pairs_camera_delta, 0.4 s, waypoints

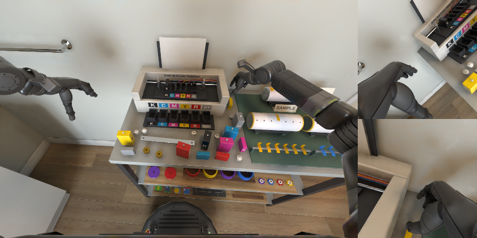R 271 -155 733, -35 52 78, 20 -77 60, 39, tips 15 9 125, 15 84 125, 6 43 74, -10 40 66, -21 39 60. L -341 -50 511, 0 62 78, -25 76 -60, 96, tips 15 12 123, 21 -106 124, 4 -106 125, -13 -107 122, -28 -104 102. Base. Head 0 50. Camera 563, 0 -62 -78

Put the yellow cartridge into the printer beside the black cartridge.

R: position x=-2 y=+33 z=-27 rotation rx=-2.1 ry=+6.3 rz=-6.0 grip=+1 thumb thumb_x=+0 thumb_y=+0 thumb_z=+0 index index_x=+0 index_y=+0 index_z=+0 middle middle_x=+0 middle_y=+0 middle_z=+0 ring ring_x=+0 ring_y=+1 ring_z=-1 little little_x=+0 little_y=+0 little_z=+0 | L: position x=+0 y=+1 z=-1 | base forward=+0 left=+0 turn_left=+0.0
